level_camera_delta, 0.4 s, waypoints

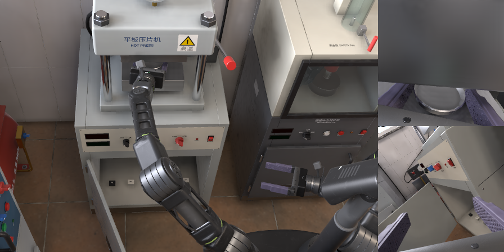R 418 1520 888, -95 15 26, 30 31 90, 110. L -26 1245 1178, 11 29 95, 99 0 -11, 83. Camera 2164, 7 81 58, 100 -8 0

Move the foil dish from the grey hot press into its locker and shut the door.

R500500500500500500500 L499495485500500500497
